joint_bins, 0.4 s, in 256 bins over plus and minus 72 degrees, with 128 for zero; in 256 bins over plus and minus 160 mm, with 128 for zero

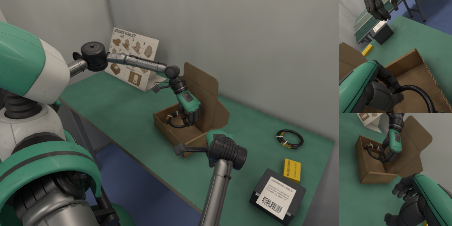R joints 32 85 -14 121 103 -54 -20, 476 -254 152, 12 12 -99, 66 73 17, 44, tips 15 17 124, 21 76 125, 4 77 126, -13 77 121, -27 78 109. L joints 109 24 -104 78 123 -51 -42, 559 -32 85, -1 0 -100, -11 99 1, 5, tips 16 -34 125, 18 -55 125, 5 -52 125, -13 -48 122, -27 -50 109. Torso joints 186. Base. Camera 151 -533 668, 42 65 -63, 82 -57 -5

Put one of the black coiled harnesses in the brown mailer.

128 128 128 128 128 128 128 117 128 128 128 128 128 128 128 128 128 128 128 128 128 128 128 119 124 124 123 127 136 122 0 128 128 128 128 128 128 128 128 128 128 128 128 128 128 128 128 128 128 128
